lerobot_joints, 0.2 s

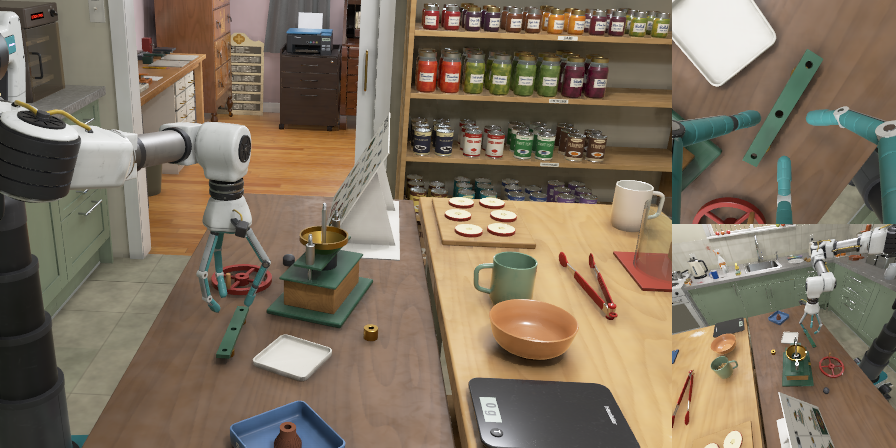R joints 76 56 -95 123 74 -81 -103, 475 -220 86, -1 0 -100, -99 15 0, 54, tips 0 -34 199, 28 16 199, -29 17 199. Torso joints 476. Base. Camera 564 -1395 700, 8 93 -37, 100 -8 3
{"j1.pos": 76.2, "j2.pos": 55.9, "j3.pos": -94.7, "j4.pos": 122.9, "j5.pos": 74.4, "j6.pos": -81.3, "j7.pos": -102.8, "grip.pos": 31, "thumb_x.pos": 0.0, "thumb_y.pos": -33.6, "thumb_z.pos": 199.1, "index_x.pos": 28.5, "index_y.pos": 16.4, "index_z.pos": 199.3, "middle_x.pos": -28.7, "middle_y.pos": 17.0, "middle_z.pos": 199.5, "t1.pos": 475.6, "forward.pos": 0.0, "left.pos": 0.0, "turn_left.pos": 0.0}

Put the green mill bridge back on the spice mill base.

{"j1.pos": 75.5, "j2.pos": 55.8, "j3.pos": -95.1, "j4.pos": 122.7, "j5.pos": 73.3, "j6.pos": -80.6, "j7.pos": -102.7, "grip.pos": 31, "thumb_x.pos": 0.0, "thumb_y.pos": -33.0, "thumb_z.pos": 199.1, "index_x.pos": 28.0, "index_y.pos": 16.0, "index_z.pos": 199.2, "middle_x.pos": -28.3, "middle_y.pos": 16.8, "middle_z.pos": 199.4, "t1.pos": 475.6, "forward.pos": 0.2, "left.pos": 0.0, "turn_left.pos": 0.0}
